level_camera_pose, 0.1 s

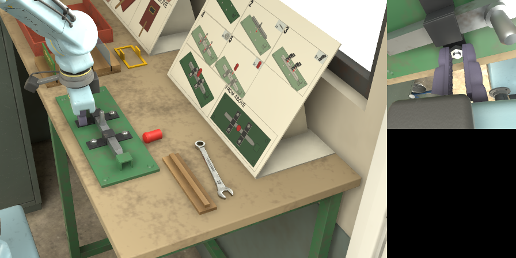R -224 721 1008, 0 100 1, 32 1 -95, 12. Camera 1667, 1 60 80, 100 -2 0
R444680502500600501532501405012

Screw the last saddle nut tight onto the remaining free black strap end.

R444680502500600501484501401000
